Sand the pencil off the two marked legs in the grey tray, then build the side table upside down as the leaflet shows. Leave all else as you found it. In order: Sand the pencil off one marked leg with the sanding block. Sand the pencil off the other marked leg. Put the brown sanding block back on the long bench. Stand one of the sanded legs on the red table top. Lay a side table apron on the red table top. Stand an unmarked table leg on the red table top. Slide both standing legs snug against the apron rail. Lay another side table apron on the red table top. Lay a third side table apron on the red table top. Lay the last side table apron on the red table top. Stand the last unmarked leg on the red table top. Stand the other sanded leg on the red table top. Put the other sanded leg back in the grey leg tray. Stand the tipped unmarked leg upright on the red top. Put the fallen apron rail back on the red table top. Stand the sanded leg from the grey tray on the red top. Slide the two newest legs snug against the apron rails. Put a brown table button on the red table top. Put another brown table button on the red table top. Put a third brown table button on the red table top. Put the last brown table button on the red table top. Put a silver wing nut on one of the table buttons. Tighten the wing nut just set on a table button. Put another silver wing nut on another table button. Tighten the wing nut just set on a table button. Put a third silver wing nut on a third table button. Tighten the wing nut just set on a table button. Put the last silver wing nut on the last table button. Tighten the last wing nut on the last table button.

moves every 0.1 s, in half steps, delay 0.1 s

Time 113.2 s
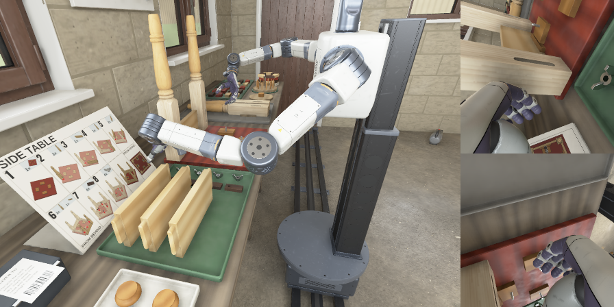C528 R490589580434538436563575480061t515509624i521584626m504584625r487585621l473587609e586533620 L429606454446581522471507405060t515490624i521415626m504416626r488415621l473417611e520576393

R476512510480532484500
R476512510480532482500
R476512508482532482500
R474514508482532482500
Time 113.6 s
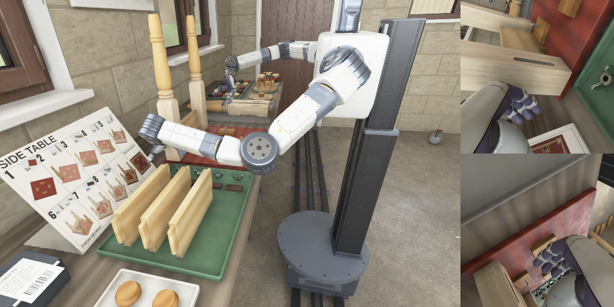C528 R485591583426539446564563457061t515509624i521584626m504584625r487585621l473587609e584535619 L429606454446581522471507405060t515490624i521415626m504416626r488415621l473417611e520576393

R472514508482532482500
R474512508482532482500
R474512506482534482500
R474512506482532482500
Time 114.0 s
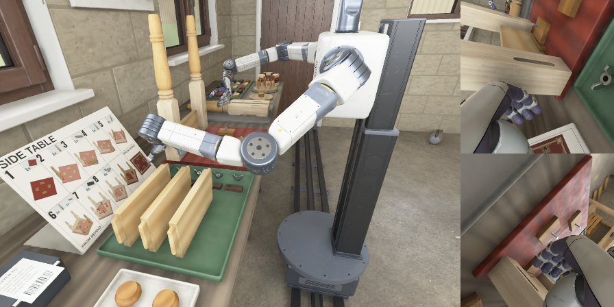C528 R480594585420543458560549436061t515509624i521584626m504584625r487585621l473587609e580537618 L429606454446581522471507405060t515490624i521415626m504416626r488415621l473417611e520576393

R474512506482532482500
R474512504482532480500
R474514504482534480500
R476512504484534480500
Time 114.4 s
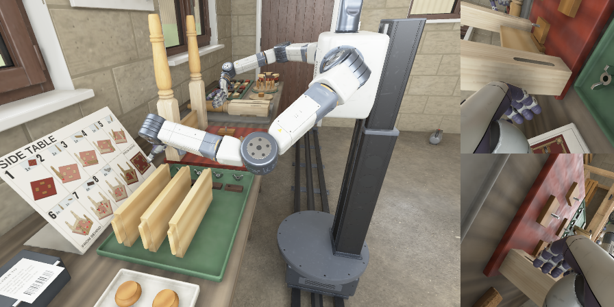C528 R475597586418549470549533419061t515509624i521584626m504584625r487585621l473587609e578539617 L429606454446581522471507405060t515490624i521415626m504416626r488415621l473417611e520576393

R476512504484532480500
R476510502484532480500
R476512504484532480500e484494492
R478512502486534480500
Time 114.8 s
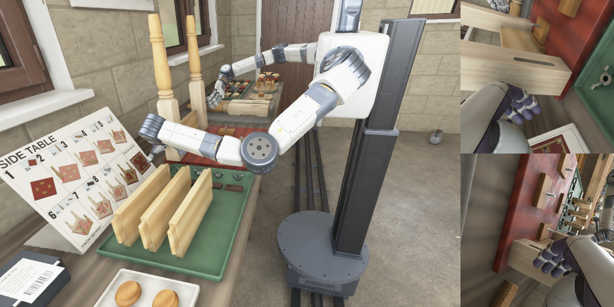C528 R470599587420557482533517407061t515509624i521584626m504584625r487585621l473587609e575540615 L429606454446581522471507405060t515490624i521415626m504416626r488415621l473417611e520576393

R480512502486532480500
R482514502486532478500
R482512502486532478500
R482512500486534478500
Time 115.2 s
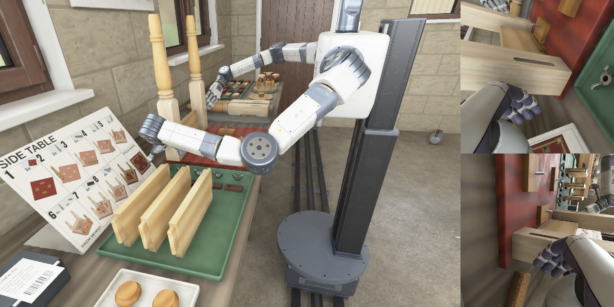C528 R466602588426567493514505401061t515509624i521584626m504584625r487585621l473587609e572539614 L429606454446581522471507405060t515490624i521415626m504416626r488415621l473417611e520576393

R484512500488534480500
R486512498488534480500
R486512498488530480500
R488508500490524482500
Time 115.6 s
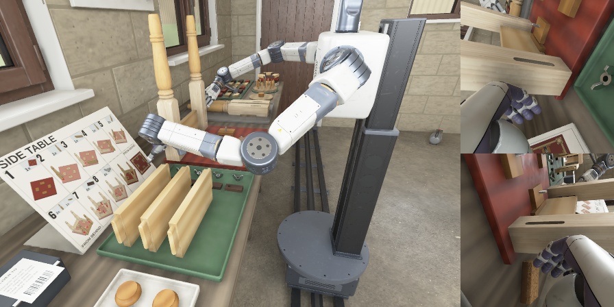C528 R464605588436577502492496400061t515509624i521584626m504584625r487585621l473587609e569537612 L429606454446581522471507405060t515490624i521415626m504416626r488415621l473417611e520576393

R492506502494518488500
hold
R500502500500504498500
hold
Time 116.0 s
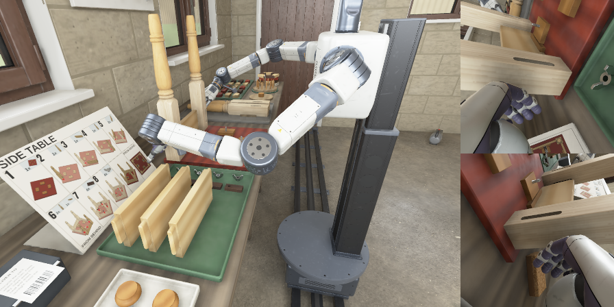C528 R462606589442581505481493402061t515509624i521584626m504584625r487585621l473587609e567536611 L429606454446581522471507405060t515490624i521415626m504416626r488415621l473417611e520576393

hold
R498522490 L502522508
R496542482 L504542516
R494548476 L506550522
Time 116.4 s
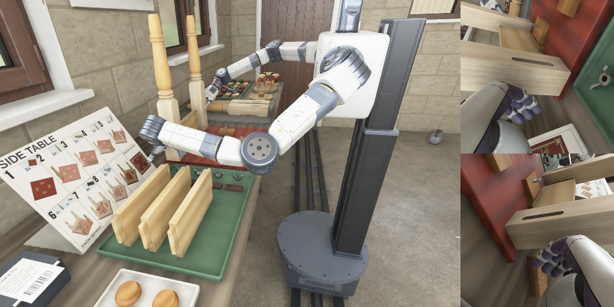C528 R462608587442582506481493402061t515509624i521584626m504584625r487585621l473587609e566536611 L430608454446581522471507405060t515490624i521415626m504416626r488415621l473417611e520576393

R492538476 L504538524
R496522480 L506522522500500498500
L506508522
R500500496 L506500520
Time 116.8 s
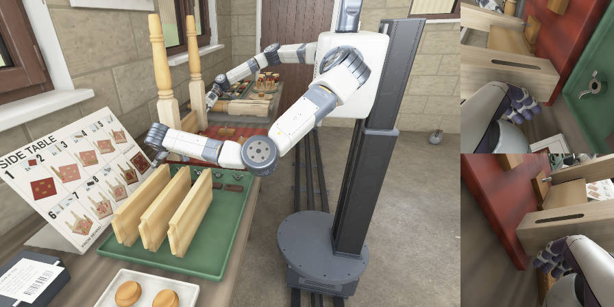C528 R461615583443582506480493402061t515509624i521584626m504584625r487585621l473587609e564540609 L430615459447582522471507405060t515490624i521415626m504416626r488415621l473417611e521580396

R498500496 L506498522
R498500496 L506500524
R498500496 L506500524
R500500496 L506500522m500498499
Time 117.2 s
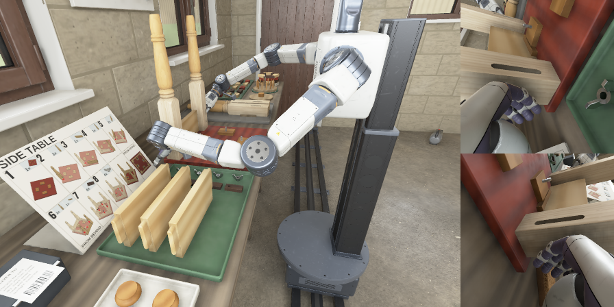C528 R461615583442582506481493402060t515509624i521584626m504584625r487585621l473587609e563541609 L431615463447582522471507405059t515490624i521415626m504417626r488415621l473417611e521580397

L506500522
R500500496 L504500518m500497499
L502500514m500496500
Rm501502500
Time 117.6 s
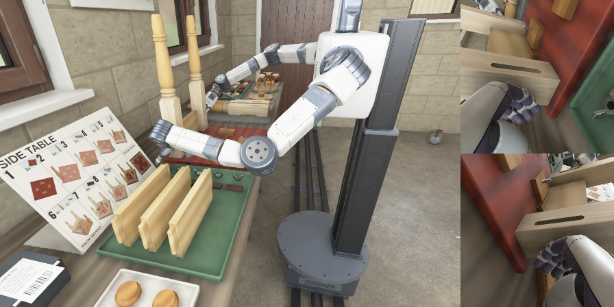C528 R461615582442582506480493402060t515509624i521584626m504583625r487585621l473587609e563541609 L432615465447582522471507405059t515490624i521415626m504418625r488415621l473417611e520581398

L502500510m500495500
R500500494m501504500 L504500508
R502502494 L506498506m500495500
R504502492m500505500 L506498506m500494500
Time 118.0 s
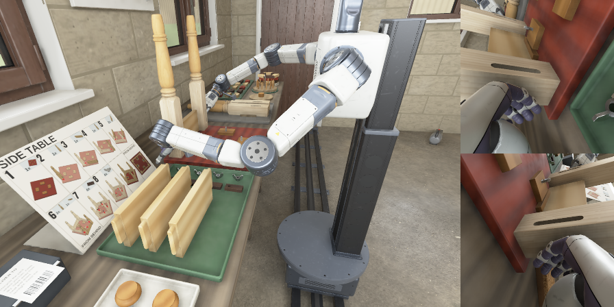C528 R461615583442581505480492402059t515509624i521584626m504582626r487585621l473587609e564541609 L432615466447582523471508405059t515490624i521415626m504418625r488415621l473417611e521581398

R506502492m500506500 L508498504
R506500492m500506499 Lm500494500
R506500492m501506499 L508498504
R506500492m501507499 Lm500494500
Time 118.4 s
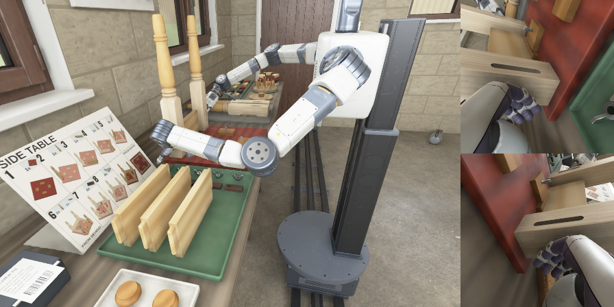C528 R462615583442582505480492402060t515509624i521584626m504582625r487585621l473587609e564541609 L433615466447582523471508405059t515490624i521415626m504417626r488415621l473417611e521581398

L506498504m500494499
L506498506m500494499
Rm501507500 L504498504
R502500494 L502498502m501493499
R502500500 L500498496
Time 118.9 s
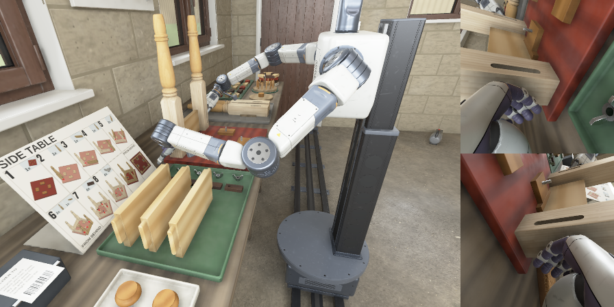C528 R462615583442582505480492402060t515509624i521584626m504584625r487585621l473587609e565540610 L434615466447582522471508404059t515490624i521415626m504417625r488415621l473416611e522582397

R504500508 L498498490
R504498512m500505499 L498498486
R504498512m500502499 L498498488m500499500
Rm499496500 Lm500504501
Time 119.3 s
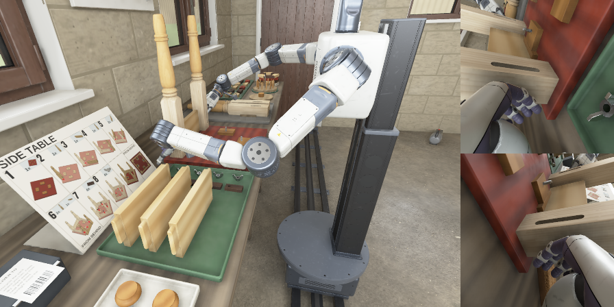C528 R463615584442582505481492402063t515509624i521584626m505590625r487585621l473587609e565540610 L433615464447582523471508405063t515490624i521415626m505410625r488415621l473416611e521581397

Rm500495501 Lm499505501
Rm500495501
Lm500502500
R502490508 L496486488
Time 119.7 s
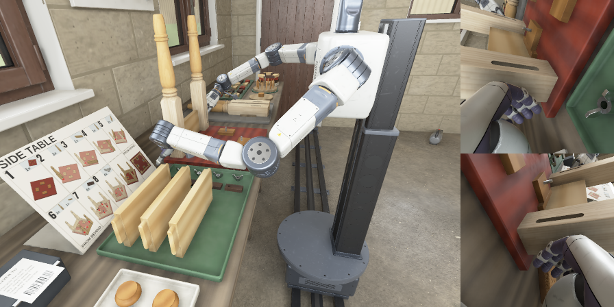C528 R463615585442582506481493402061t515509624i521584626m504585625r487585621l473587609e566540610 L433615464447582522471507405061t515491624i521415626m504415625r488415621l473416611e522581396

R506470524 L492462470e494478478
R510444536496502504500 L488442458506496494500t500488500i500511500m500512500r500512500l499505499
R512422536490508510500 L492438460514492484500i500512500
R510410524484512518500 L492442466520486474500t500494500i500507500m500507500r500507500l499504498
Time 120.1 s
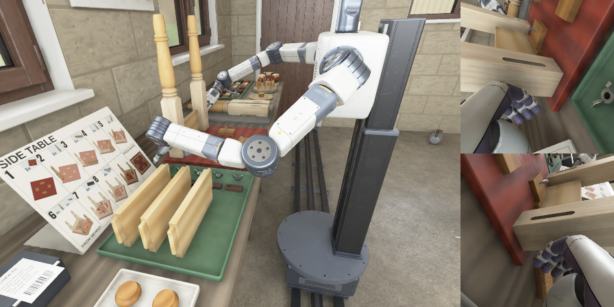C528 R464610588442581505480492402061t515509624i521584626m504584626r487585621l473587609e568538612 L432609459448582523472509404057t515489624i521417626m504417625r488417622l473417611e521578393

R506402512480514522500 L490444468520484470500t501490498i500505499m500502499r500504500l500504499
R502404502480514524500 L486448464518480468500t500498500i500502500m500502500l500501499
R498408498480516526500 L484450458516476470500t501492499i500506499m500503499l500503500
R496420498480516528500 L480452454514474470500t500502501i500501500m500502500
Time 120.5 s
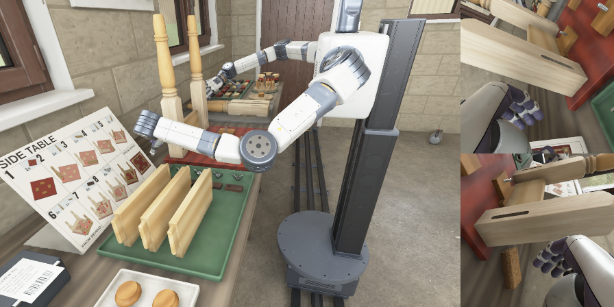C528 R465591591432573502474478406061t515509624i521584626m504584626r487585621l473587609e579535617 L431598453461587529485525404035t515477624i521427625m504426625r488427622l473423609e518574392

R494434500478516528500 L476454450510472472500
R496448502478514528500 L472458448506470472500
R498458500480512528500 L468462446502468472500i500499500
R504464498484510526500 L466466442500466474500
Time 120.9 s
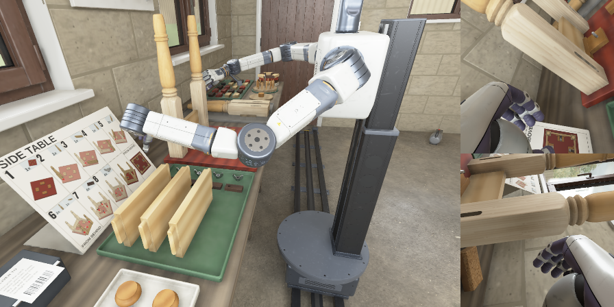C528 R464577591420560500470460413061t515509624i521584626m504584626r487585621l473587609e587539620 L427590443473592530508533406035t515478624i521429625m504428625r488427622l472425609e516568391

R508468494488508520500 L466470440498466476500
R508474494494504514500 L468476438496466478500
L472480438494466478500
L478488438492464480500
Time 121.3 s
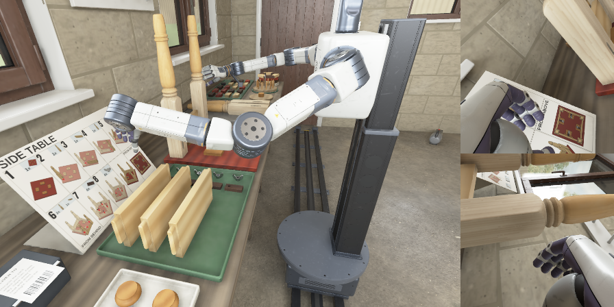C528 R465570590412548500472449419061t515509624i521584626m504584626r487585621l473587609e592545620 L421584432483595524534529411035t515478625i521428625m504428625r488427622l472425609e513561390

R500502500498500500500 L482492438492464482500
L490496438492462484500e510480472
L498498438492462486500
L510502438490462488500
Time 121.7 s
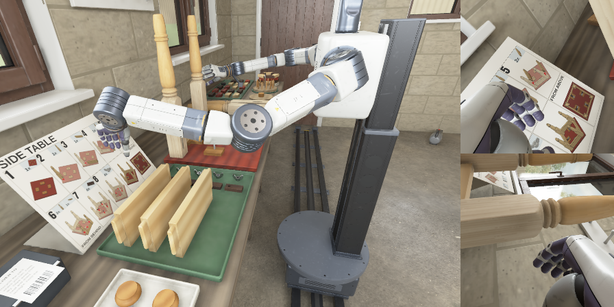C528 R465570590412547500472448419061t515509624i521584626m504584626r487585621l473587609e592546620 L418582419490598516558519421035t515478625i521428625m504428625r488427622l472425609e513556388

L520508440490462488500
L530512442490460490500
L540516444492460490500
L554518444492460492500
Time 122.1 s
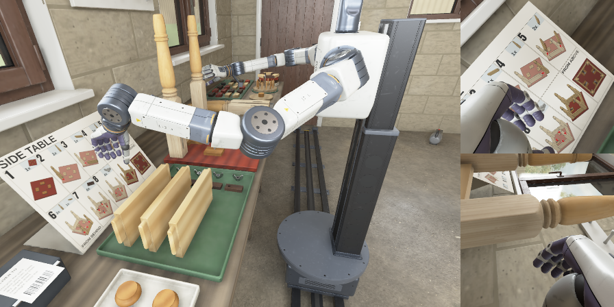C528 R465570590412547500472448419061t515509624i521584626m504584626r487585621l473587609e592546620 L421583407495600508578509438036t515478625i521428625m504428625r488427622l472425609e519556378

L564522446492460492500
L564520454492466494500
L554518466494474496500
R500500500 L536510480496484498500
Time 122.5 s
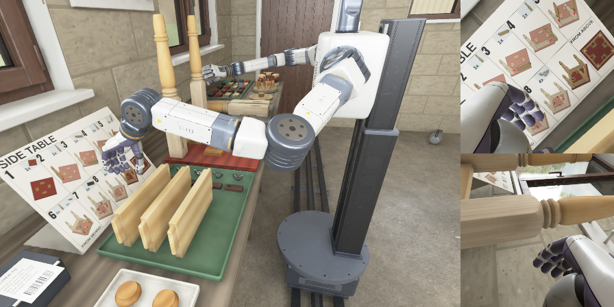C528 R465570590412547500472448419061t515509624i521584626m504584626r487585621l473587609e592546620 L432587397499600502591502460036t515478625i521428625m504428625r488427622l472425609e532556365

L516506492
hold
hold
hold
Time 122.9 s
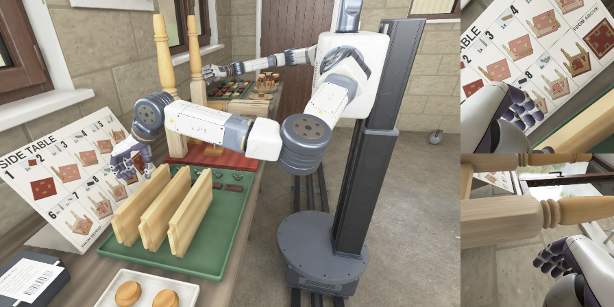C528 R465570590412547500472448419061t515509624i521584626m504584626r487585621l473587609e592546620 L437588394499600500594501466036t515478625i521428625m504428625r488427622l472425609e537554361

L502526500500498498500
L504552500
L502572502
L500572502502498500500
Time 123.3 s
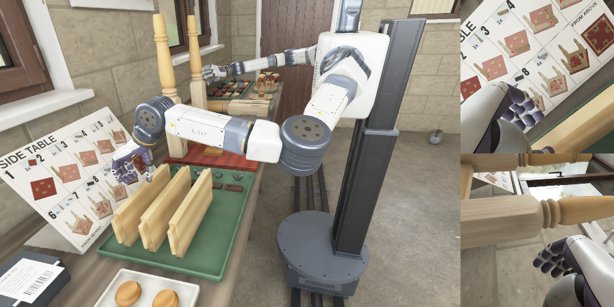C528 R465570590412547500472448419061t515509624i521584626m504584626r487585621l473587609e592546620 L437593394500600500594500467036t515478625i521428625m504428625r488427622l472425609e537555361

L500566502
L502554500
L500532500
hold
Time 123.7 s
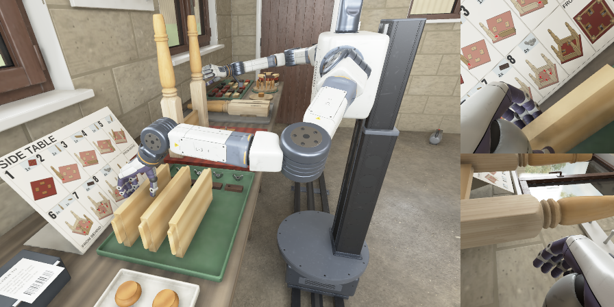C528 R465570590412547500472448419061t515509624i521584626m504584626r487585621l473587609e592546620 L437605394501600501595500468036t515478625i521428625m504428625r488427622l472425609e538559362

hold
Lt500494500i500505501m500505501r500506500l500506500
Lt500488500i500511500m500511500r500512500l500512500
Lt500488500i500512500m500512500r500512500l500512500
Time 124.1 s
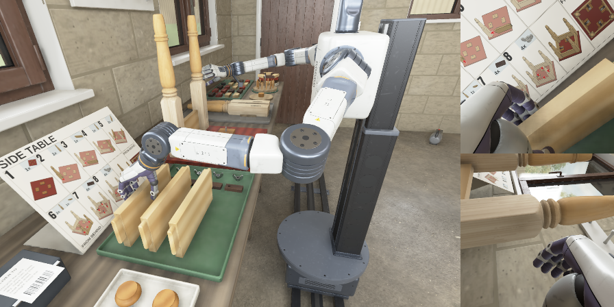C528 R465570590412547500472448419061t515509624i521584626m504584626r487585621l473587609e592546620 L437607394500600501595500468034t515478625i521429625m504429625r488428622l472426609e538560362

Lt500494500i500507500m500506500r500506500l500507500
Lt500496498i500502499m500499499r500503500l500504500
Lt501488496i500505498m500500499
Lt502481493i499509496m500503498
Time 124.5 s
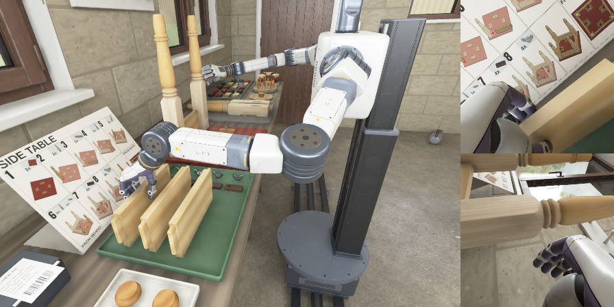C528 R465570590412547500472448419061t515509624i521584626m504584626r487585621l473587609e592546620 L437607394500600501595500468018t515470625i521437626m504437625r487439622l472438609e538560362

Lr500503499
L500496500t501482494i499511497m500505499r500504498l501502500
L500476500
L500456498e496478494
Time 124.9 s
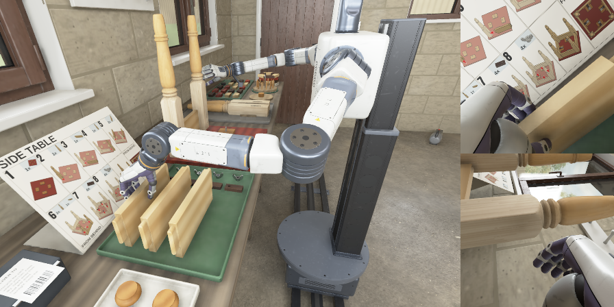C528 R465570590412547500472448419061t515509624i521584626m504584626r487585621l473587609e592546620 L437607394501600501595500468015t516468624i520437625m504438625r487440621l472440609e538560362

L500444500i500512496m500504498r501502499
L502448500
L500466502
L500482500
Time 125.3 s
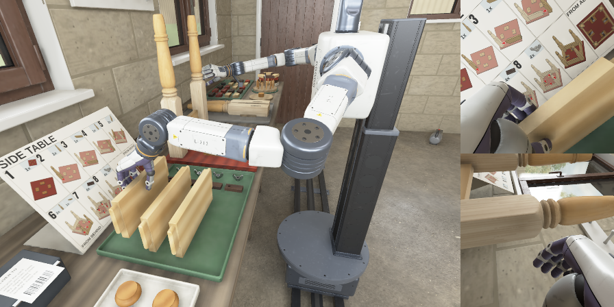C528 R465570590412547500472448419061t515509624i521584626m504584626r487585621l473587609e592546620 L437598394500600500595500468015t516468624i521438626m504438625r488440621l473441609e538556361

hold
hold
hold
L500476498500496500500
L500450494500488498500
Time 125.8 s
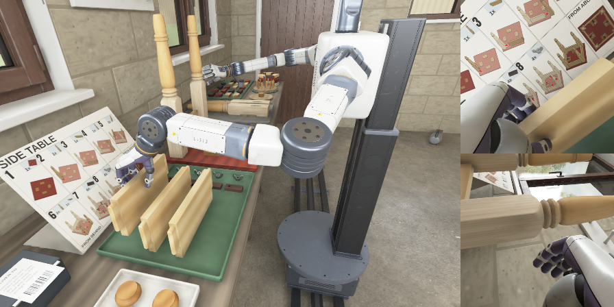C528 R465570590412547500472448419061t515509624i521584626m504584626r487585621l473587609e592546620 L437597394500600501595500468015t516468624i521438626m504438625r488440621l473441609e538556361

L498422484502478500500
L500410474502470500500
L500412468500464500500
L502424470500462500500
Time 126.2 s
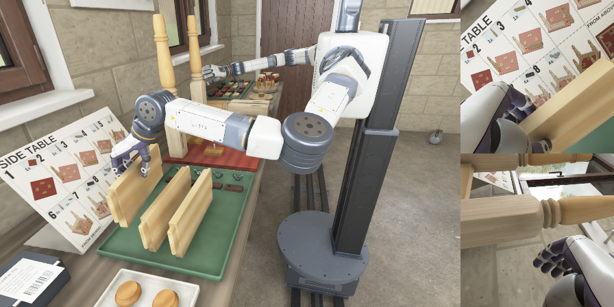C528 R465570590412547500472448419061t515509624i521584626m504584626r487585621l473587609e592546620 L437585392501600502598500480015t516468624i521438625m504438625r488440621l473441609e537552360

L502444478500464500500
L502456482500466500500
L502472490500472500500t499483494r500501500
L500482496500480500500
